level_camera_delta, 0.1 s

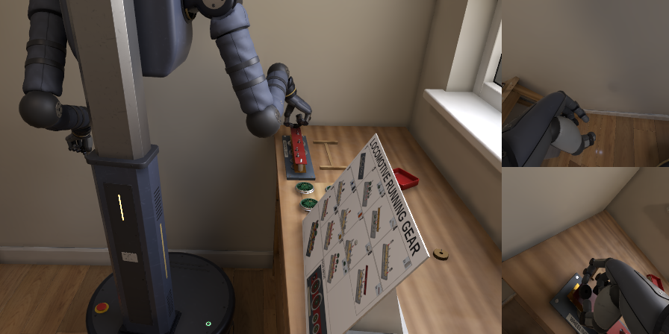R 166 605 1378, -13 99 -4, 97 14 22, 12, tips 9 28 107, 26 66 109, 6 45 70, -10 42 62, -22 41 56. L -590 712 1340, 0 100 0, 59 0 -81, 10, tips 15 -29 124, 15 -64 126, 6 -44 74, -10 -40 66, -22 -39 59. Base. Camera 1418, 0 49 87, 100 -1 0

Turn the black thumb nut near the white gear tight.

R500500500500500500494t495504499i504495499m500500499r500500500l501500499 L500500500t500500500i500500499m500500499r500500500l500500500 B500500500
